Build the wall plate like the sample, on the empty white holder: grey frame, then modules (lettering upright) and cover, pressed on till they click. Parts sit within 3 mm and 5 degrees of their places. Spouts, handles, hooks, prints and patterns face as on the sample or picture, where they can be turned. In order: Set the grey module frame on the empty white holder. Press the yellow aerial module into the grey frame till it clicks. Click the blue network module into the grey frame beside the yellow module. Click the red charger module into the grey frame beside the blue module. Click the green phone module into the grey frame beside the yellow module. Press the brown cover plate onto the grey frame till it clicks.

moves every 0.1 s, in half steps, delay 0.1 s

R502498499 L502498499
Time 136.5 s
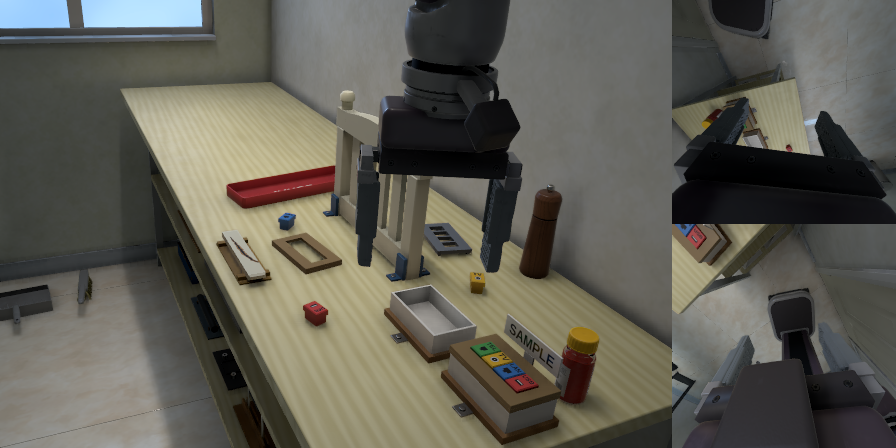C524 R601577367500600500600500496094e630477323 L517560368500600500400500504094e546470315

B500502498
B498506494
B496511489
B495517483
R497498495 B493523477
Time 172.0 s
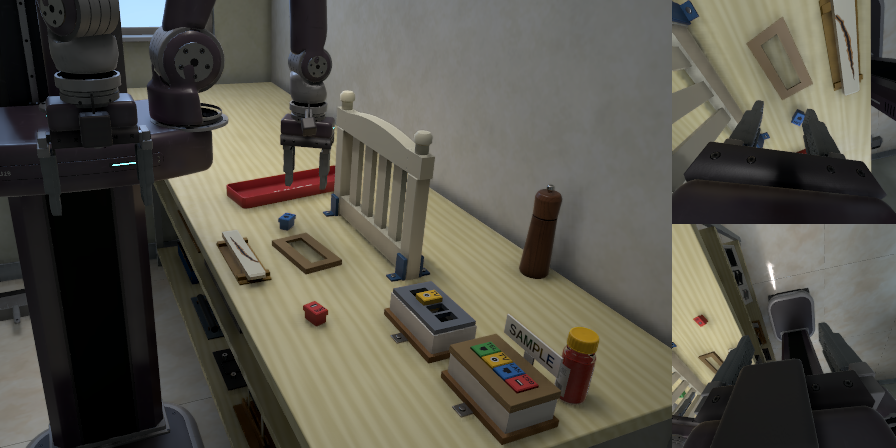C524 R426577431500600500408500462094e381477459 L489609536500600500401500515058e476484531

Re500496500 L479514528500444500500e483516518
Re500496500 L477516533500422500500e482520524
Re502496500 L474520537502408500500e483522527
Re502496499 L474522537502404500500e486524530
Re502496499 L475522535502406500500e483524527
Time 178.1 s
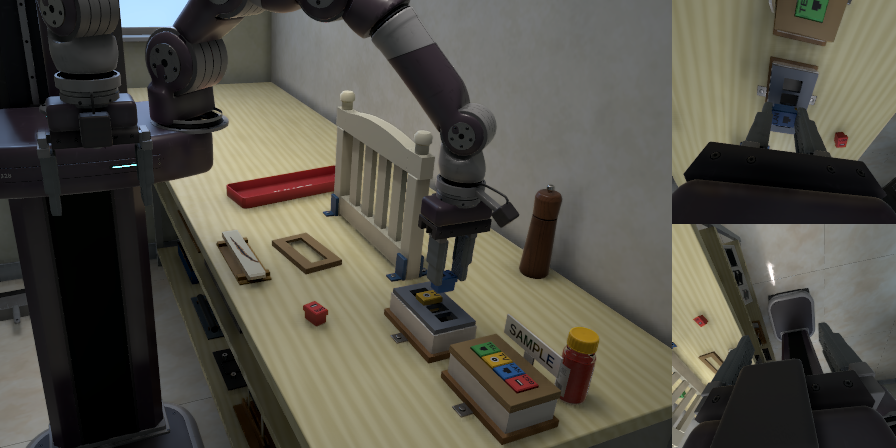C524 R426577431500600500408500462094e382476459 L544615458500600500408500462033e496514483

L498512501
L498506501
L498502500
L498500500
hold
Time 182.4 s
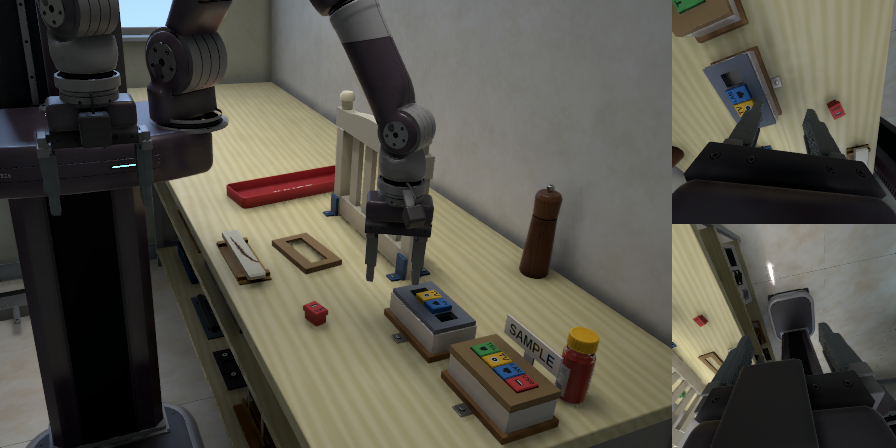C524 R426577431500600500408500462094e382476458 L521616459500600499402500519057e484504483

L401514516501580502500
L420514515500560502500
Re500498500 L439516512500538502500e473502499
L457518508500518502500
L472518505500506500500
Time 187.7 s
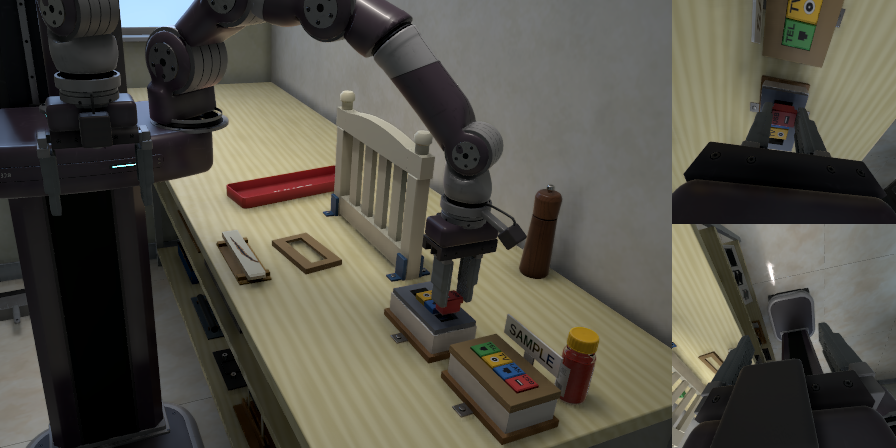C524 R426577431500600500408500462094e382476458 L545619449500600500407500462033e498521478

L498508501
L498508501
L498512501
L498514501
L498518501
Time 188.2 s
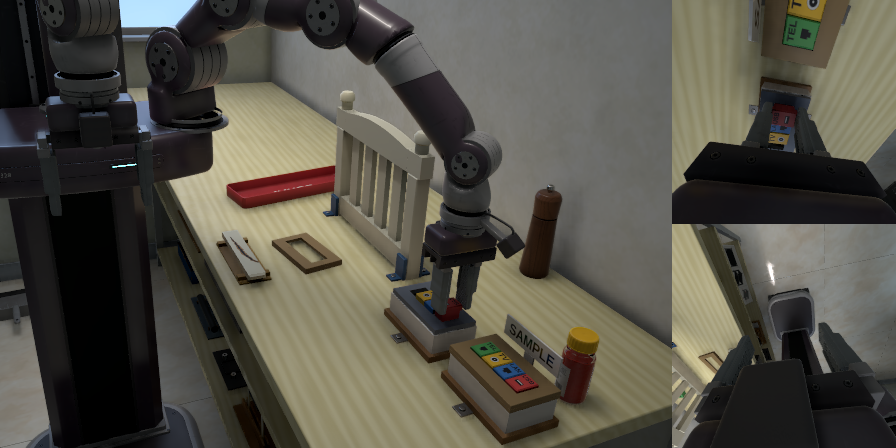C524 R426577431500600500408500462094e382476458 L545623449500600500407500462033e498523478

L498526501
L498536501
L498538501
L497544503
L497544503
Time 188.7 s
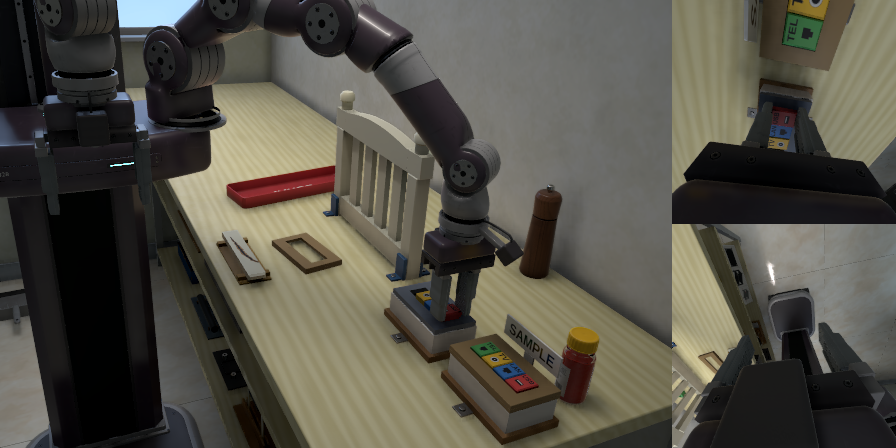C524 R425577431500600500408500462094e382476458 L545625449501600500407501462033e499526477

L497536503
L497520503
L497508503
L497500503
L498496501
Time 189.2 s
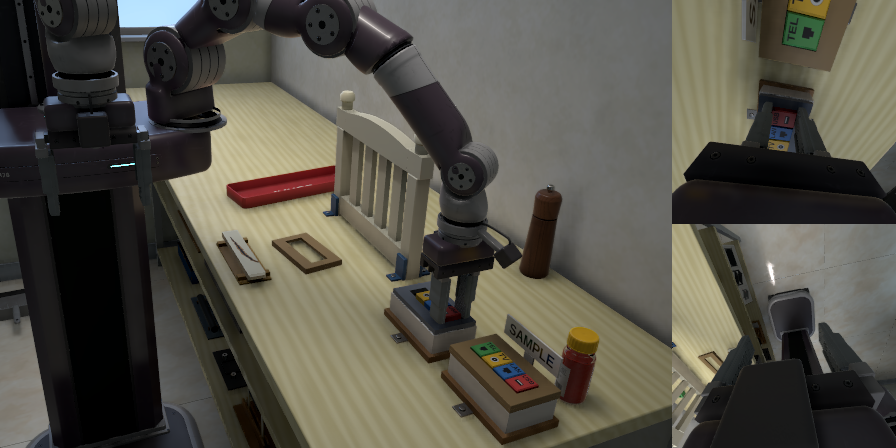C524 R426578431500600500408500462094e382476458 L545626449501600499407501462033e499525478

hold
hold
hold
hold
L498496501501500502524
hold
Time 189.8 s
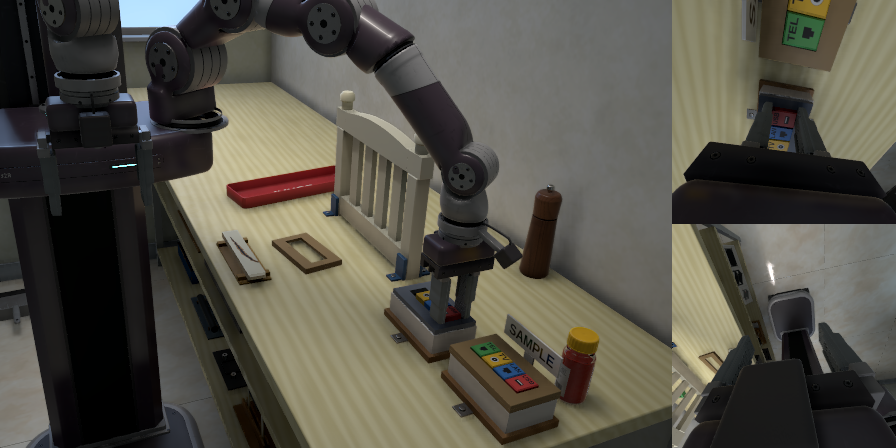C524 R426577431500600500408500462094e382476458 L545626449501600500407500462033e499525478

hold
hold
L498492501
L498482501
L500474515
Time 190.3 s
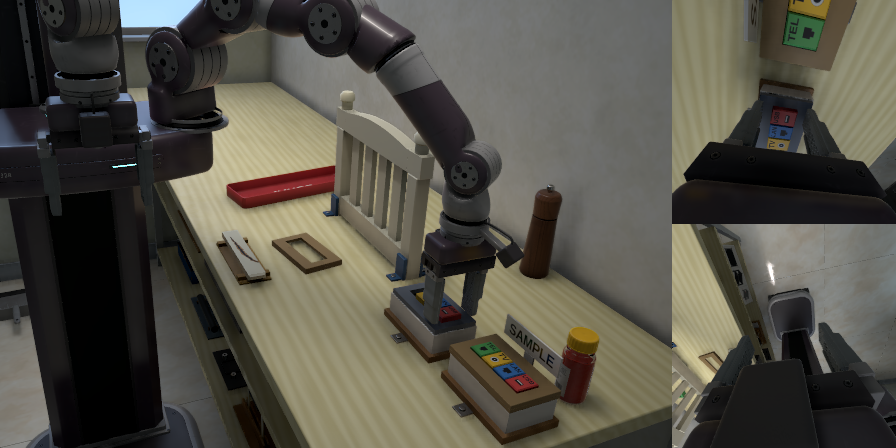C524 R426577431500600500408500462094e382476458 L545624449500600500407500462057e499524478

L510468535
L522468559500504500500
L531476582500512500500
L535486598500522500500
L538494604500534500500
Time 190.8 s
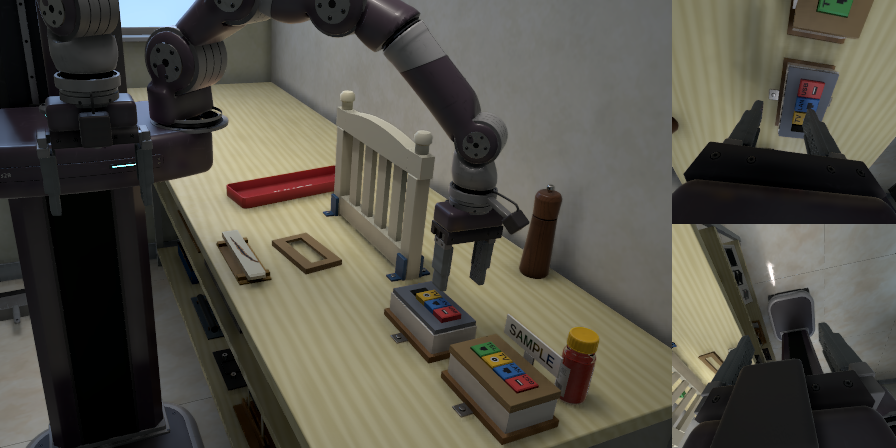C524 R426577431500600500408500462094e382476458 L552618467500600500404500471057e501519488

L539498607500544500500
L539502607500552500500
L537502608500556498500
L535502608500558498500
L530500609500558498500
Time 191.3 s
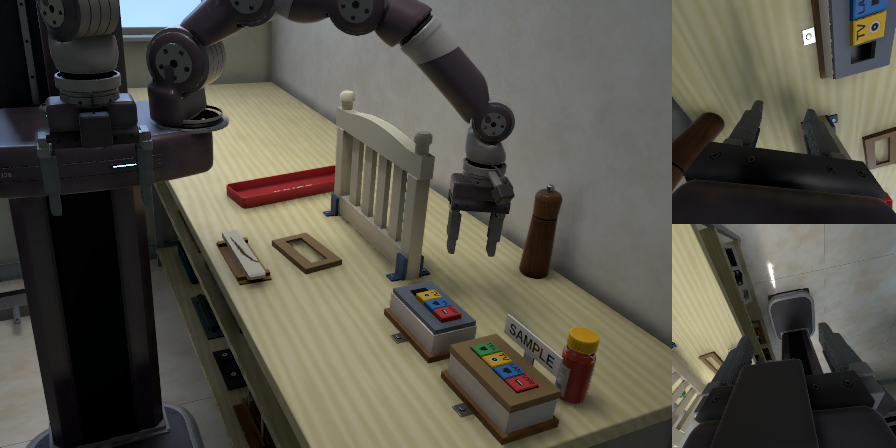C524 R426577431500600500408500462094e382476458 L563619496500600500402500518057e507521504

L524500611500558500500
L515498613500558500500
L506500615500556498500
L494498614500556498500
L484496613502558499500
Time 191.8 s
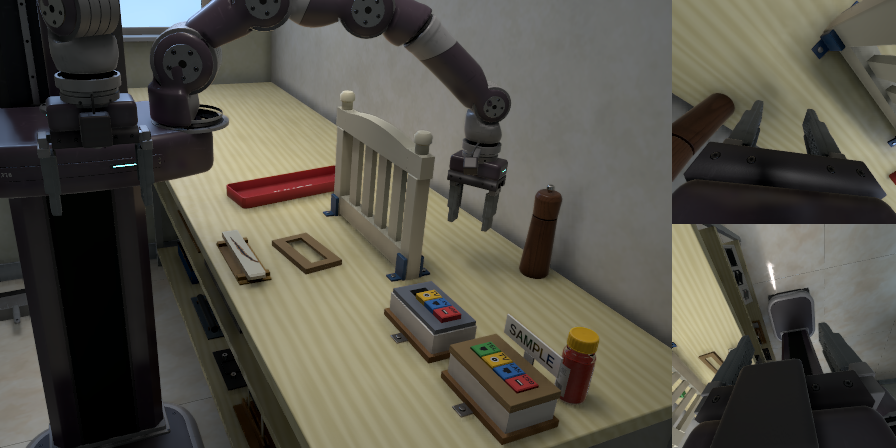C524 R427577431500600500408500462094e382476458 L567619526500600499424500565057e509524521

L474494611502558500500
L468496610500558500500
L464498609500556500500
L461500608500556500500
L459502607502552499500
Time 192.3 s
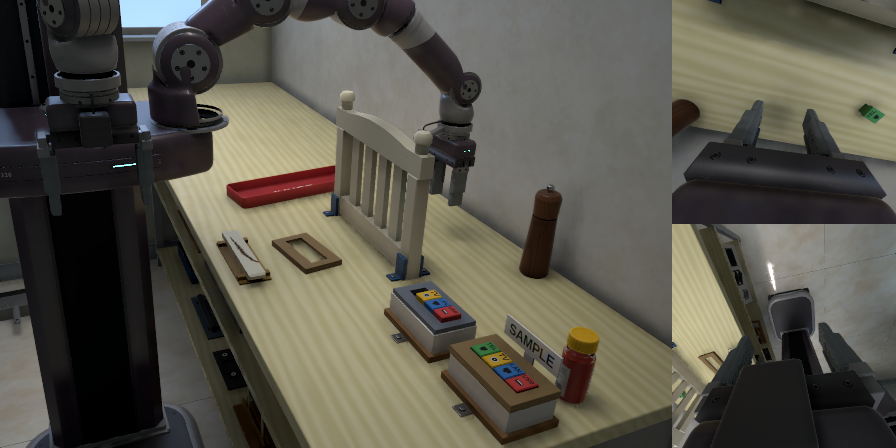C524 R426577431500600500408500462094e382476458 L560619553500600499463501593057e506523535

L459506605502544499500
L458508601502532500500
L460510593500520500500
L464510580500512500500
L469510564
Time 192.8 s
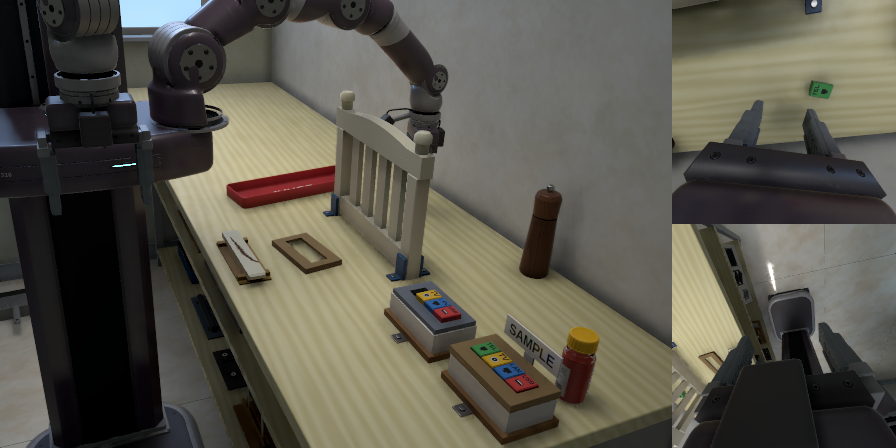C524 R426577431500600500408500462094e382476458 L550621580500600499494501600057e500525550

L478506548
L483504535
L487504526
L492504516
L496502509
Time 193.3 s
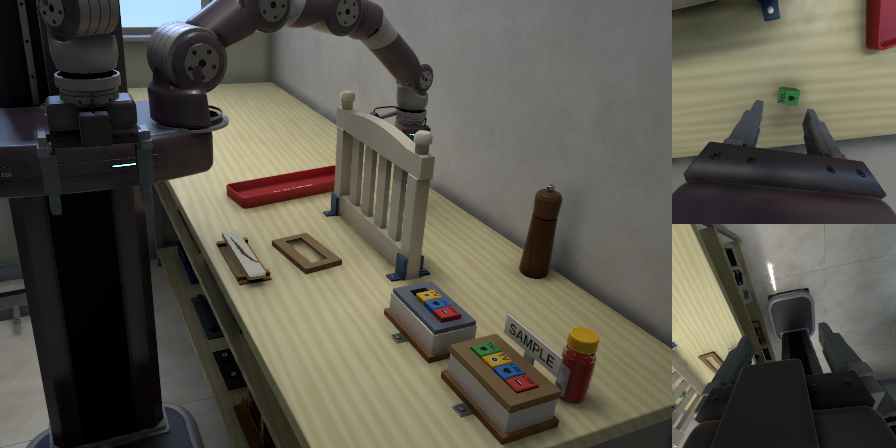C524 R426577431500600500408500462094e382476458 L545624592500600499495501600057e497529558

L497502503
L498502501
hold
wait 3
L499498498
L499498496
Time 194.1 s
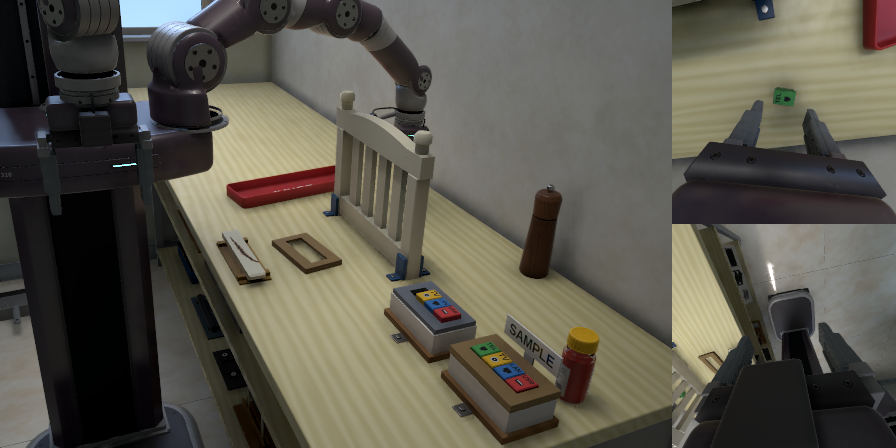C524 R426577431500600500408500462094e382476458 L545624593500600500495500600057e497530558

hold
hold
hold
L494506499500498500487
L490514498500496500500
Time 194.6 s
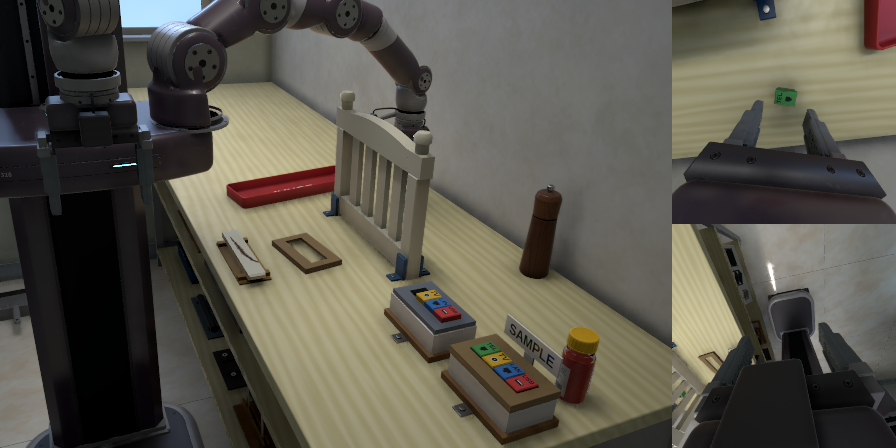C524 R426577431500600500408500462094e382476458 L545625592500600500495500600055e497530558

L488528497500494500500
L488538497502492500500
L492536498
L496528499500498498500
L498516500
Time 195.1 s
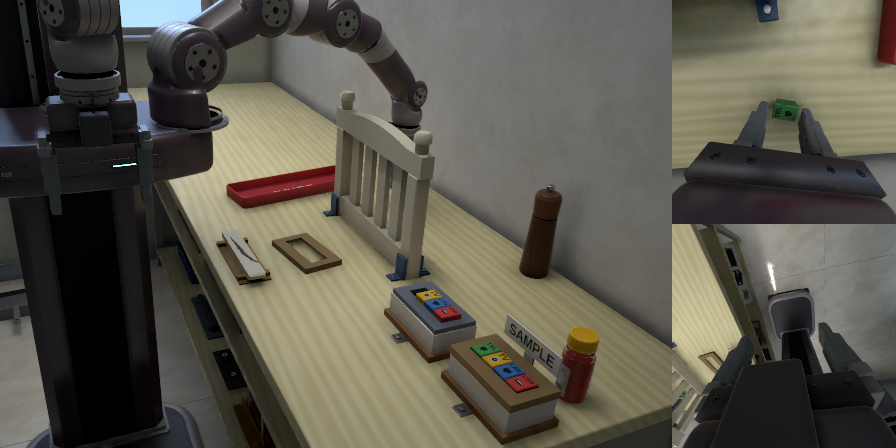C524 R426577431500600500408500462094e382476458 L543633592499600500490500600044e498534559

L496508499
hold
hold
hold
L500498498500500500460
L500498498500500500460
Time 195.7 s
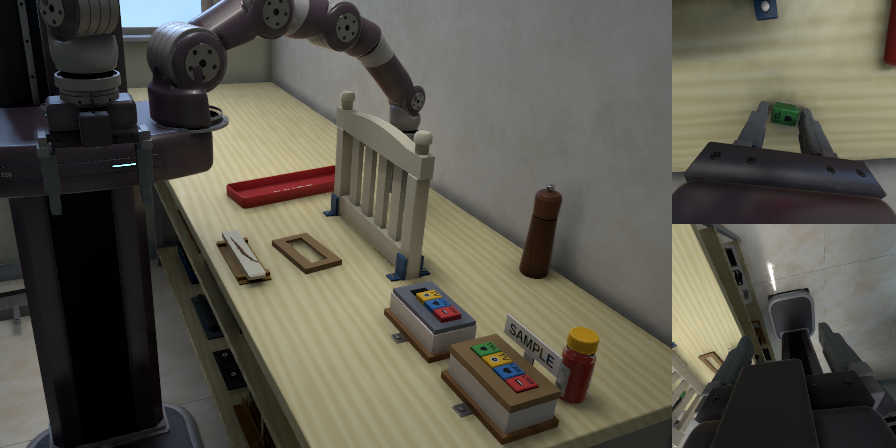C524 R426577431500600500408500462094e382476458 L543635592500600500490500600044e498536559

L498498500500500500467
hold
L498492500
L499482498
L499464498
L498444500
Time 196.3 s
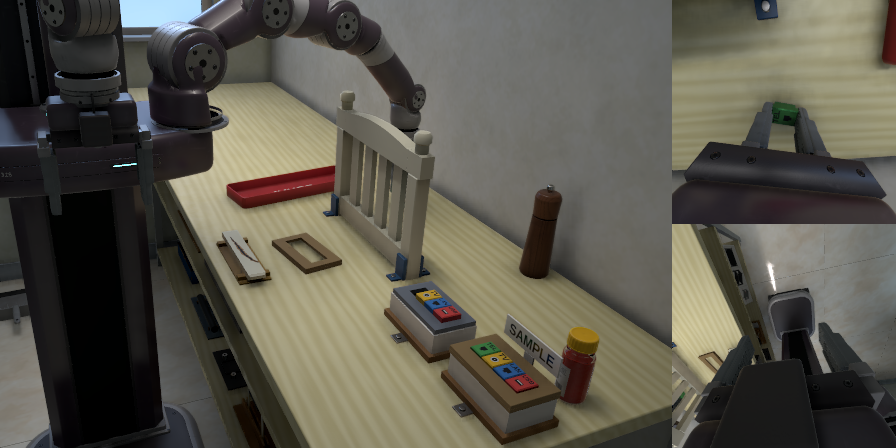C524 R426577431500600500408500462094e382476458 L543633592500600500490500600033e497533559

L499422498
L499402496
L504390484
Re501500502 L508390469e494420476
L513400450
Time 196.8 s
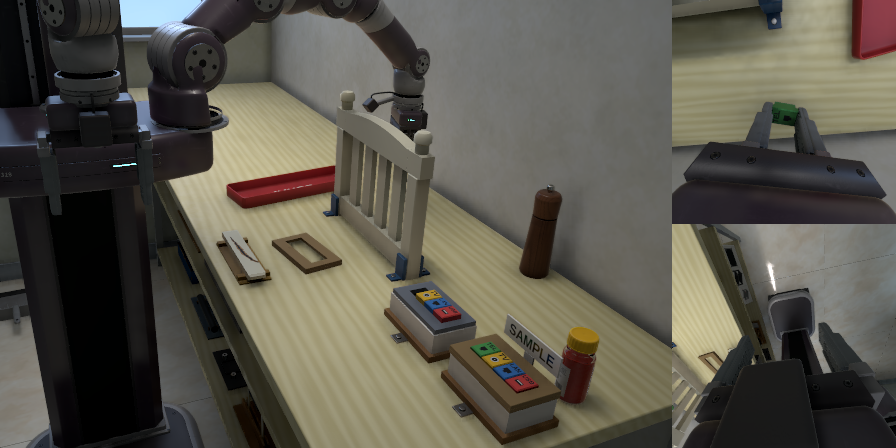C524 R426577431500600500408500462094e382476458 L543612590501600500490500599033e495519556

L517418426
L521442406500492502500
L525466393500478502500
L528486389498454501500
L527498391498424500500
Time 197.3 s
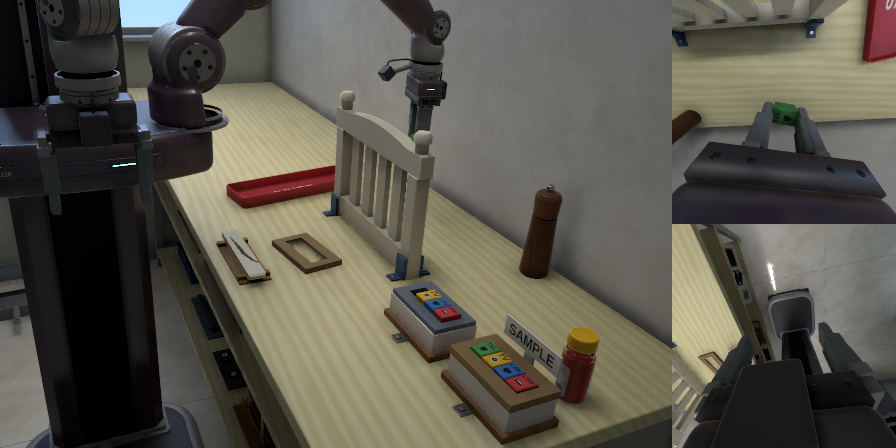C524 R426577431500600500408500462094e382476458 L548594570500600501482499598033e494503543

L527504393500402500500
L524506395500394500500
L524506395500394498500
L526506397500394498500
L524506397498394500500
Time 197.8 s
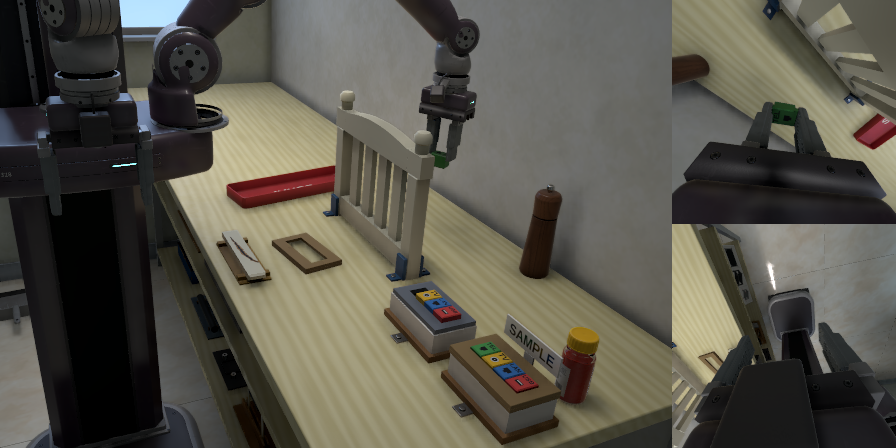C524 R426577431500600500408500462094e382476458 L556595539500600501410499543033e499502525

L524508395498392500500
L527508393500408498500
L527508391500434498500
L526508387499462498500
Re502502500 L524510387498484500500e527520441
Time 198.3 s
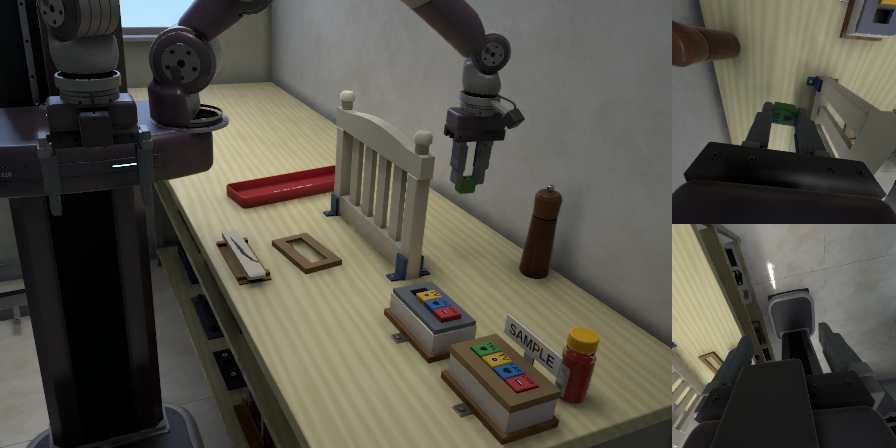C524 R426577431500600500408500462094e382476458 L563597510499600501406500465033e504507510

Re502504500 L518516387e528520439
Re500504500 L509528389e521528439
L487540402e506524444
L455552423e493508455
Re502502500 L424546442e481484462
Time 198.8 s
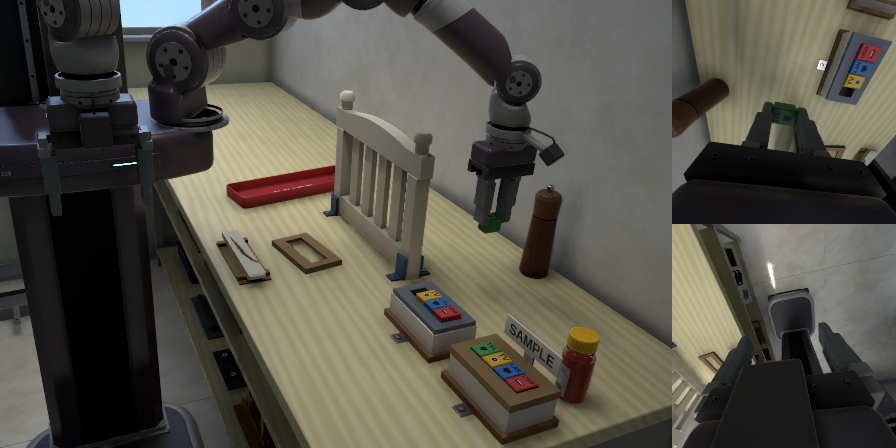C524 R427577431500600500408500462094e382476459 L566603484499600501408499462033e508511498

L406526454
L403510461500500500500
L413504468
L432510477
L452520484
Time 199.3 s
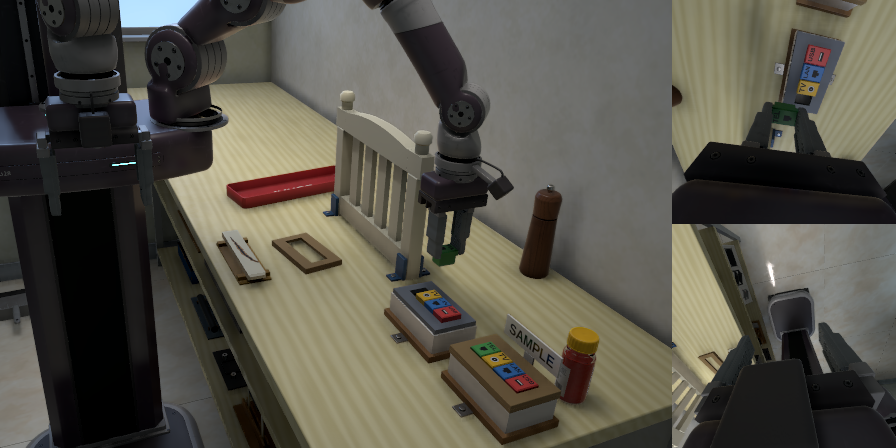C524 R426577431500600500408500462094e382476459 L544611471500600500408501462033e500503489

L471524491
L486522497
L494518500
L498512501
L500508502
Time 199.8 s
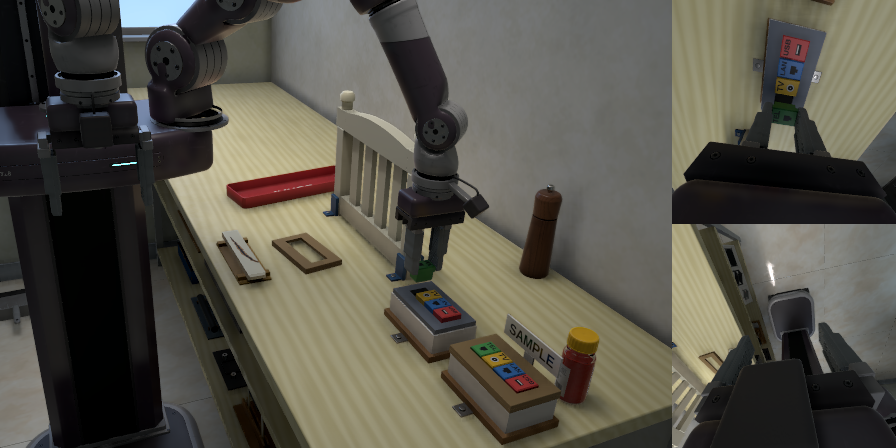C524 R427577431500600500408500462094e382476459 L537617469499600500408500462033e499505486

L500504502
L498502500
hold
hold
L498496501
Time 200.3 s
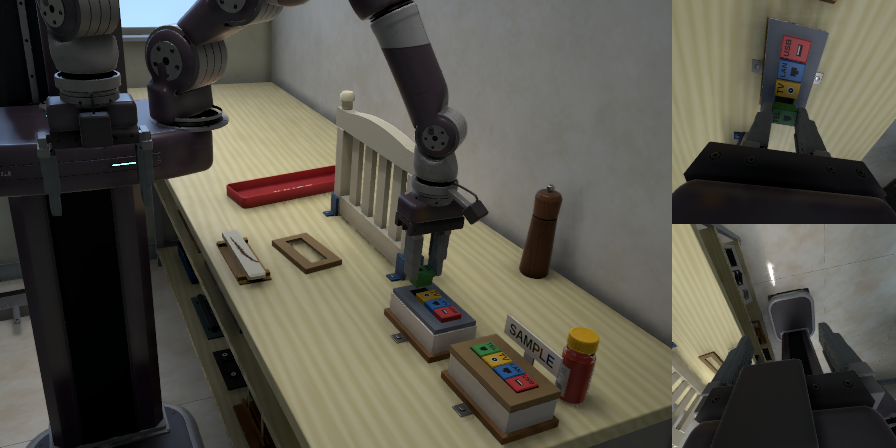C524 R426577431500600500408500462094e382476459 L537619469500600500408500462033e500506486

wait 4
L497498503
hold
hold
L498496501
hold
hold
L498502501
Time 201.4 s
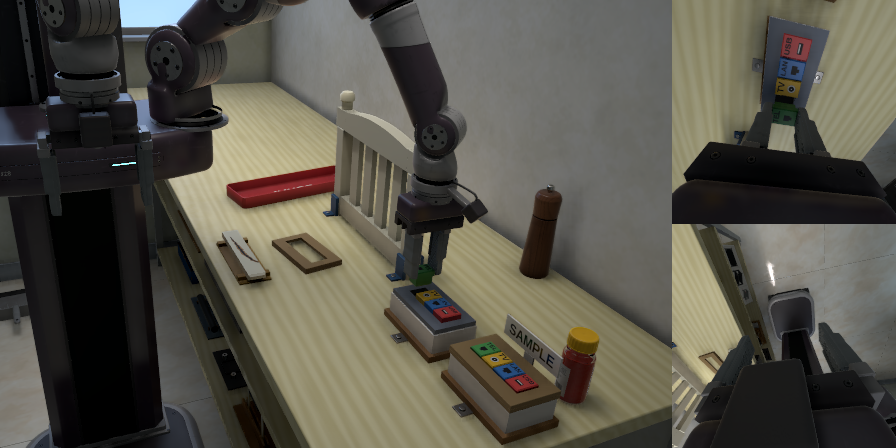C524 R426577431500600500408500462094e382476459 L537619469500600500408500462033e499506486

L499508504
L499510504
L498508501
L498510501
L496512501
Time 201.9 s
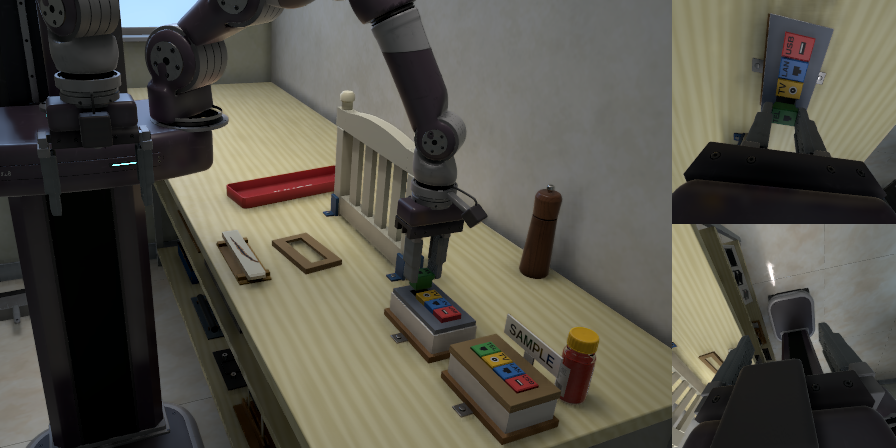C524 R427577431500600500408500462094e382476459 L537621469500600500408500462033e500507486

L496512501
L498510501
L498512501
hold
hold
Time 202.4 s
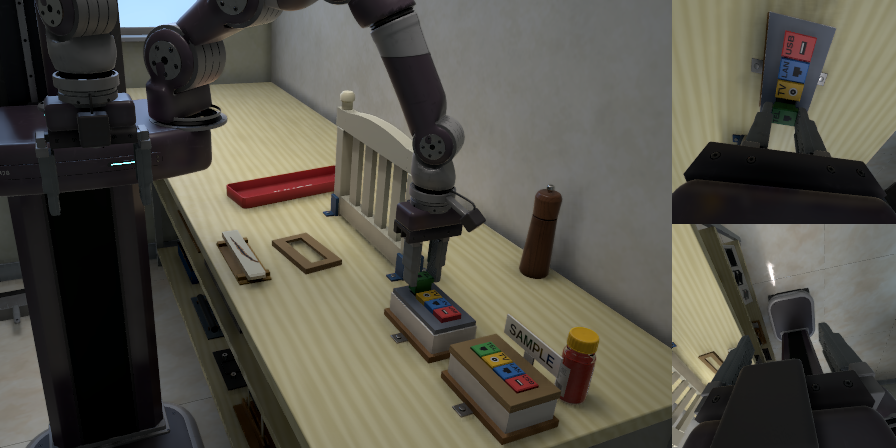C524 R426577431500600500408500462094e382476459 L537622469500600501408500462033e501509486

L498502501
L498492501
L498488501
L498484501
L496486501
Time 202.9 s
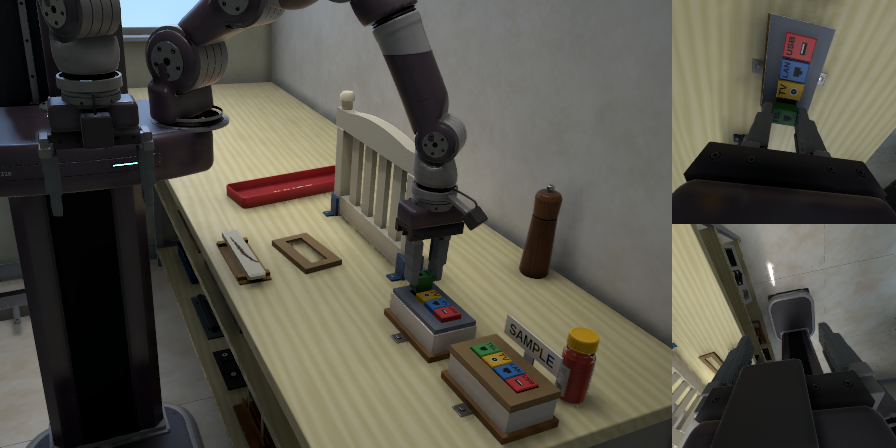C524 R427577431500600500408500462094e382476459 L538621469500600500408500462033e501508486

L496490501
hold
hold
hold
hold
hold
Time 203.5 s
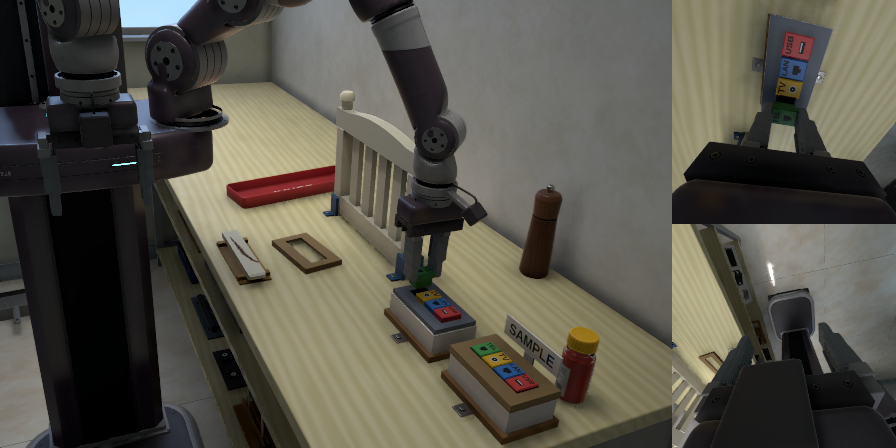C524 R426577431500600500408500462094e382476459 L537620470500600500408500462033e500507486

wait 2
L498502500
L498508500
L498510501
L498512501
L498512501
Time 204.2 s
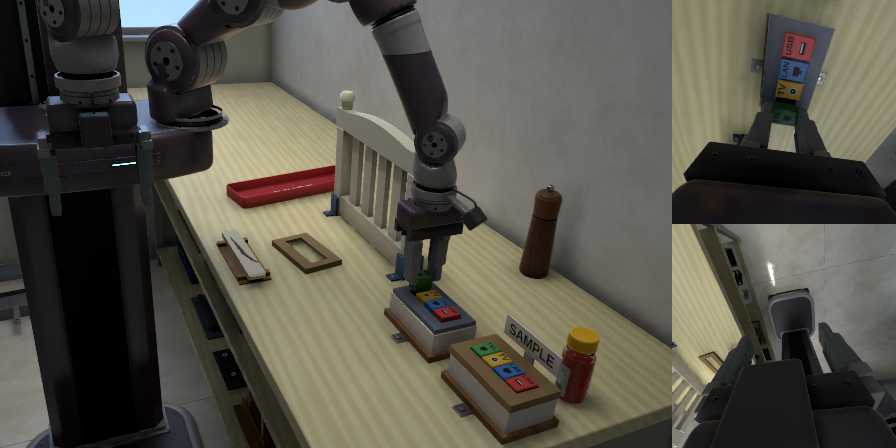C524 R427577431500600500408500462094e382476459 L537622469500600500408500462033e501508486

L498510501
L498512501498502500500
hold
L498512501500500500500
hold
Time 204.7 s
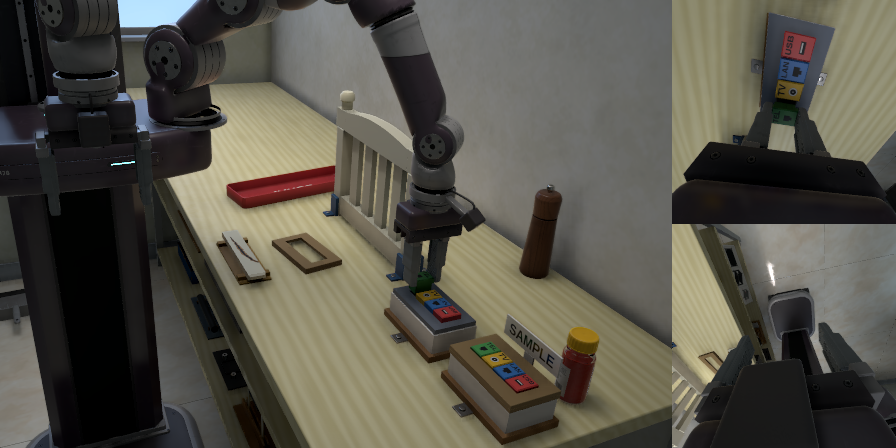C524 R426577431500600500408500462094e382476459 L537622469500600500407500462033e501509486

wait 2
L498510501
L498508501
L498506500
hold
L496504501
L495504503
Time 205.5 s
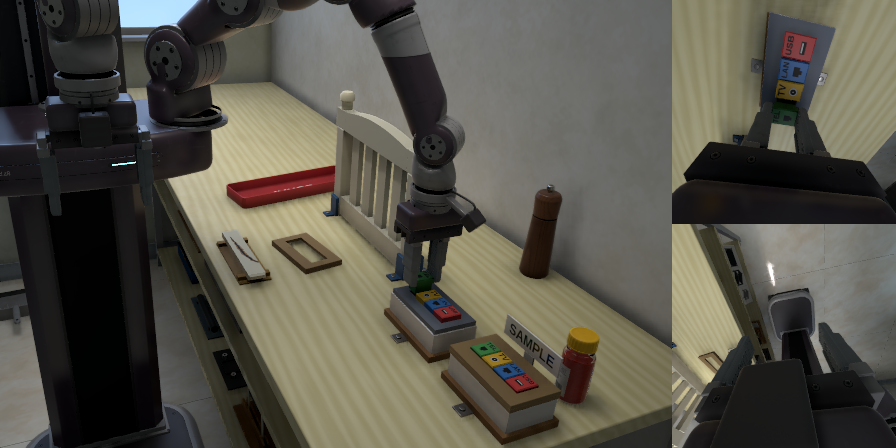C524 R426577431500600500408500462094e382476459 L537622469500600500407500462033e501509486

L497504503
hold
L499504504
L500504502
hold
L500504500
